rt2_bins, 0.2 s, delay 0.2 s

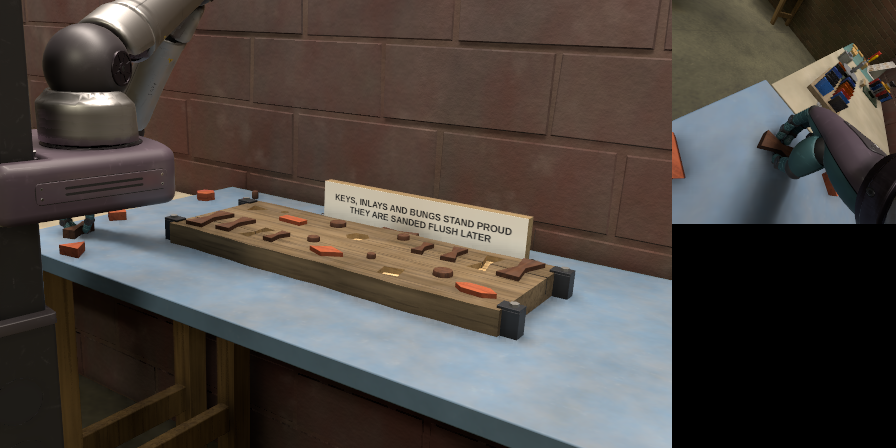R 232 448 19, 0 0 -100, -48 88 -1, 23, tips 15 28 124, 24 66 126, 6 65 125, -10 40 66, -22 39 60. Base. Camera -400 -976 444, 67 69 -27, 72 -69 3

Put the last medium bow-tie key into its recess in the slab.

0 128 128 128 128 128 128 229 128 129 128 128 126 128 128 126 128 128 128 128 128 128 128 128 128 128
